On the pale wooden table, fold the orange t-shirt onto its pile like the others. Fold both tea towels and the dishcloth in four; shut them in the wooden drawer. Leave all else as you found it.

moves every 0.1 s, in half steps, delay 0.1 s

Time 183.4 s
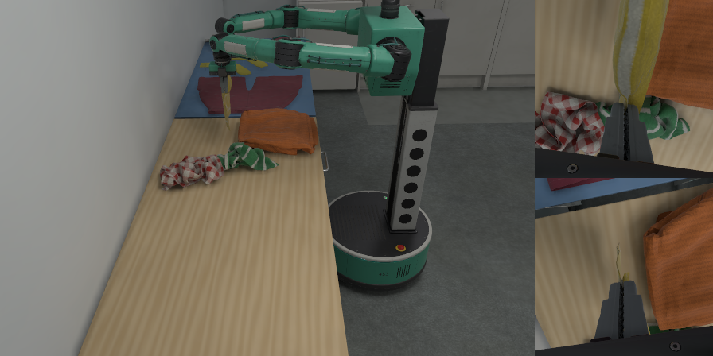C535 R449708775500600500600500497003e523660831 L448708723500600500600500497002e515644659

R557452477 L558450475
R567462478 L568464476
R571472479 L571474479
R575480479502500500500 L573480479
R575486479e510494519 L575484479
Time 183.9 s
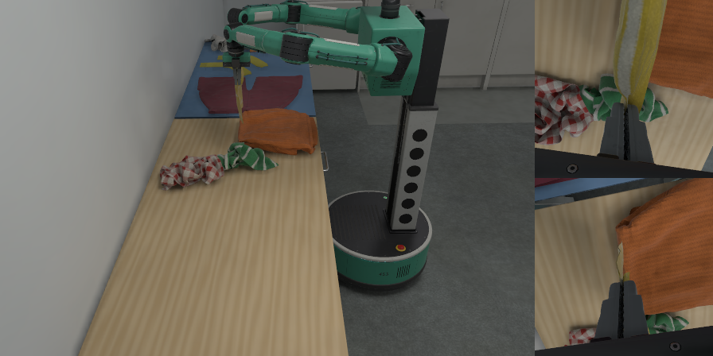C535 R465697769500600500600500497003e526656837 L464697716499600500600501497002e521634644

R577488480e510494519 L577488480
R577490482e511498522 L579492482
R575494483e508500515 L575494483
R560496488 L560496488
R541498491 L541498491
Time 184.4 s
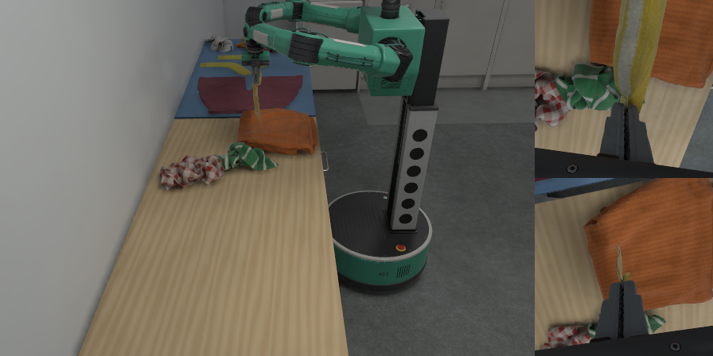C535 R485695764499600501600501497003e529655843 L484695712499600500600501497002e527630630

R521498495 L521498495
hold
hold
hold
hold
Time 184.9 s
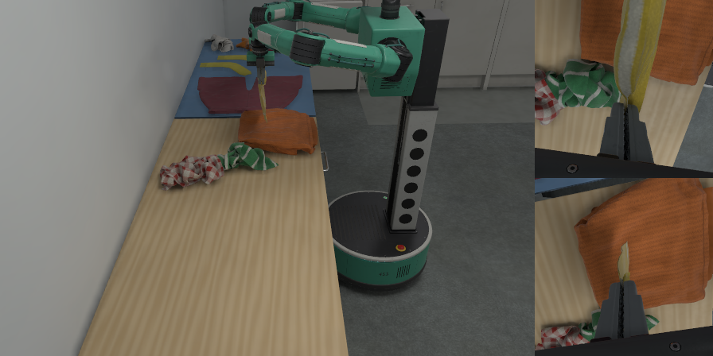C535 R488695763500600500600500497003e530655844 L487695711500600500600500497002e529629627

hold
hold
B500505500
B500513500
B500523500
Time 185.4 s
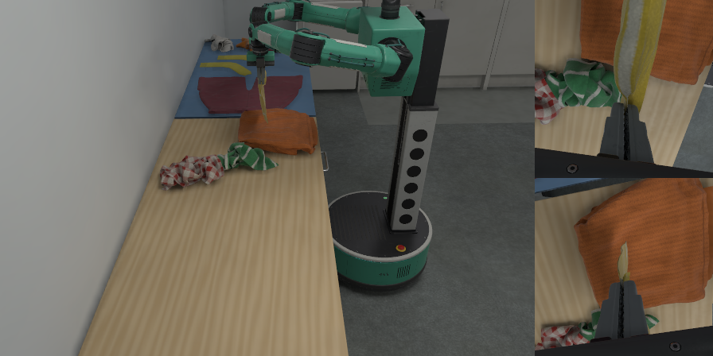C535 R488695762500600500600500497003e530655844 L487695710500600500600500497002e529629627

B500532500
B500541499
B500548499
B500555500
B500559500
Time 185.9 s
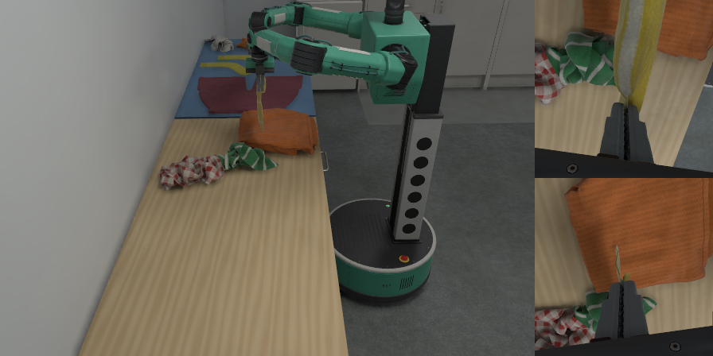C535 R488695741500600500600500497003e529655825 L487695689500600500600500497002e528629608

B500564499
B500568499
B500570500
B500570500
B500569499
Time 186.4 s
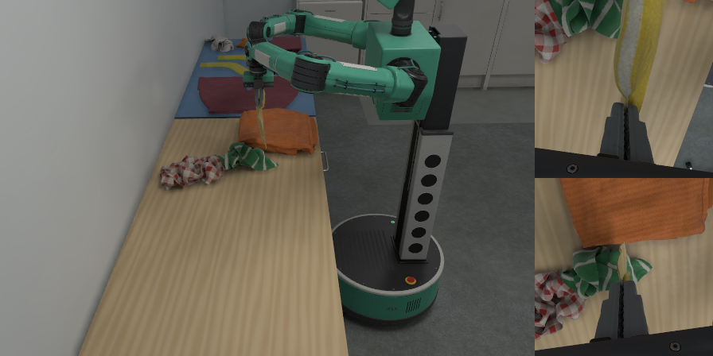C535 R487695705500600500600500497003e529655791 L486695653500600500600500497002e527629574

B500567499
B499563500
B499558500
B500554500
B500546499
